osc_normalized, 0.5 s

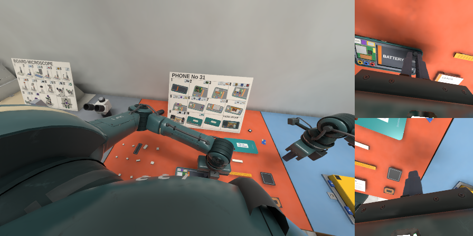R 499 -255 94, 1 0 -100, 80 -60 1, 0. L 313 4 25, 2 0 -100, 35 -94 0, 10. Base. Head 28 47. Camera 99 38 559, 60 32 -73, 47 -88 0

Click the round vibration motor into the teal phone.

[0.000, 0.000, 0.000, 0.000, 0.000, 0.000, 1.00, 0.007, -0.015, -0.024, 0.000, 0.000, 0.000, 1.00, 0.000, 0.000, 0.000, 0.000, 0.000]
